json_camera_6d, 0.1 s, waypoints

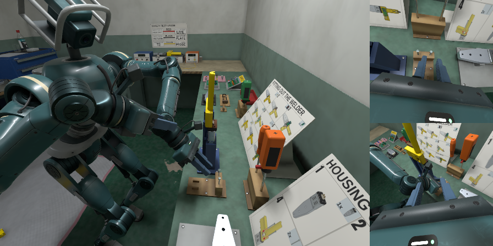R -50 -2 460, 64 17 75, 67 35 -65, 44. L 74 152 620, 69 70 16, -31 48 -82, 24. Base. Camera 552, -3 -87 -50
{"right": {"position": [-0.050, -0.002, 0.460], "rotation": [0.375, -0.920, -0.112, 0.672, 0.354, -0.651], "gripper": 0.044}, "left": {"position": [0.074, 0.152, 0.620], "rotation": [0.652, -0.522, -0.550, -0.306, 0.482, -0.821], "gripper": 0.024}, "base": [0.000, 0.000, 0.000]}

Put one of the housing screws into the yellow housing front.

{"right": {"position": [-0.049, -0.002, 0.460], "rotation": [0.383, -0.917, -0.113, 0.664, 0.358, -0.656], "gripper": 0.044}, "left": {"position": [0.077, 0.154, 0.621], "rotation": [0.650, -0.522, -0.552, -0.308, 0.483, -0.820], "gripper": 0.024}, "base": [0.000, -0.001, 0.000]}
